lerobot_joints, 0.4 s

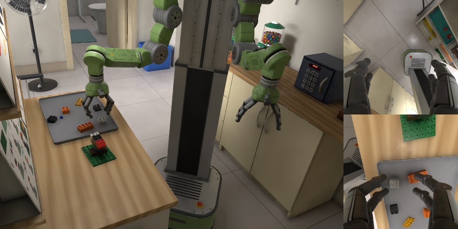R joints 33 -19 29 93 135 129 149, 348 -370 89, 2 0 -100, 66 -75 1, 58, tips 18 -37 146, 18 37 147, -18 36 146, -18 -36 146. L joints 19 -40 65 90 66 -155 137, 353 292 205, 0 0 -100, 0 -100 0, 126, tips 18 74 147, 18 -74 147, -18 -74 147, -18 74 147. Torso joints 837. Base. Camera 1341 169 781, -83 -18 -53, -25 96 7
{"right_j1.pos": 33.4, "right_j2.pos": -19.0, "right_j3.pos": 29.0, "right_j4.pos": 93.4, "right_j5.pos": 134.7, "right_j6.pos": 128.6, "right_j7.pos": 149.1, "right_grip.pos": 46, "right_thumb_x.pos": 18.4, "right_thumb_y.pos": -37.2, "right_thumb_z.pos": 146.3, "right_index_x.pos": 18.4, "right_index_y.pos": 36.8, "right_index_z.pos": 146.7, "right_middle_x.pos": -18.4, "right_middle_y.pos": 35.8, "right_middle_z.pos": 146.1, "right_ring_x.pos": -18.4, "right_ring_y.pos": -36.1, "right_ring_z.pos": 146.3, "left_j1.pos": 19.2, "left_j2.pos": -39.9, "left_j3.pos": 65.5, "left_j4.pos": 89.8, "left_j5.pos": 65.9, "left_j6.pos": -154.7, "left_j7.pos": 136.7, "left_grip.pos": 100, "left_thumb_x.pos": 18.4, "left_thumb_y.pos": 74.0, "left_thumb_z.pos": 146.6, "left_index_x.pos": 18.4, "left_index_y.pos": -74.1, "left_index_z.pos": 146.5, "left_middle_x.pos": -18.4, "left_middle_y.pos": -74.1, "left_middle_z.pos": 146.5, "left_ring_x.pos": -18.4, "left_ring_y.pos": 74.1, "left_ring_z.pos": 146.5, "t1.pos": 837.3, "forward.pos": 0.0, "left.pos": 0.0, "turn_left.pos": 0.0}

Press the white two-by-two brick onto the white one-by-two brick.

{"right_j1.pos": 41.7, "right_j2.pos": -22.5, "right_j3.pos": 24.5, "right_j4.pos": 95.2, "right_j5.pos": 139.2, "right_j6.pos": 119.9, "right_j7.pos": 148.9, "right_grip.pos": 47, "right_thumb_x.pos": 18.4, "right_thumb_y.pos": -37.0, "right_thumb_z.pos": 146.3, "right_index_x.pos": 18.4, "right_index_y.pos": 38.1, "right_index_z.pos": 146.8, "right_middle_x.pos": -18.4, "right_middle_y.pos": 36.3, "right_middle_z.pos": 146.2, "right_ring_x.pos": -18.4, "right_ring_y.pos": -36.6, "right_ring_z.pos": 146.3, "left_j1.pos": 19.1, "left_j2.pos": -39.8, "left_j3.pos": 65.4, "left_j4.pos": 89.8, "left_j5.pos": 65.8, "left_j6.pos": -154.7, "left_j7.pos": 136.7, "left_grip.pos": 100, "left_thumb_x.pos": 18.4, "left_thumb_y.pos": 74.0, "left_thumb_z.pos": 146.6, "left_index_x.pos": 18.4, "left_index_y.pos": -74.1, "left_index_z.pos": 146.5, "left_middle_x.pos": -18.4, "left_middle_y.pos": -74.1, "left_middle_z.pos": 146.5, "left_ring_x.pos": -18.4, "left_ring_y.pos": 74.1, "left_ring_z.pos": 146.5, "t1.pos": 837.3, "forward.pos": 0.0, "left.pos": 0.0, "turn_left.pos": 0.0}
